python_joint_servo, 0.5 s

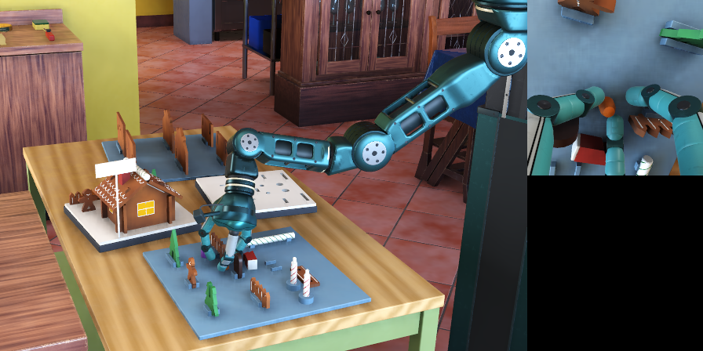R joints 31 47 53 31 -87 91, 606 -275 32, 10 -23 -97, -58 -81 14, 27, tips 0 -21 153, 19 11 153, -19 11 153. Torso joints 602. Base. Camera 1558 825 783, -65 -67 -36, -72 69 2
arm.servo_j([0.542, 0.826, 0.933, 0.548, -1.519, 1.596])
arm.gripper.move(0.027)
arm.move_thumb(0.000, -0.021, 0.153)
arm.move_index(0.019, 0.011, 0.153)
arm.move_middle(-0.019, 0.011, 0.153)
torso.move(0.602)
base.move(0.000, 0.000, 0.000)

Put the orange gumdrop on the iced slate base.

arm.servo_j([0.542, 0.826, 0.925, 0.549, -1.510, 1.590])
arm.gripper.move(0.017)
arm.move_thumb(0.000, -0.015, 0.153)
arm.move_index(0.014, 0.008, 0.153)
arm.move_middle(-0.014, 0.008, 0.153)
